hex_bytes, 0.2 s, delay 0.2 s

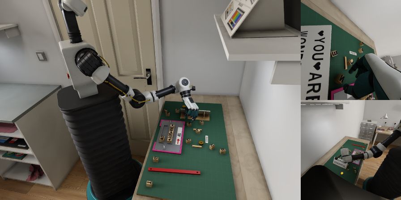R 183 722 922, -27 94 -22, 64 0 -77, 17, tips 15 24 124, 16 70 126, 6 43 74, -10 40 66, -22 39 59. Base. Camera 789, -4 52 85, 100 9 0

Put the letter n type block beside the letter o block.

8387FA8827DE80080CD24800800800800800800800800800800800800800800800800800800
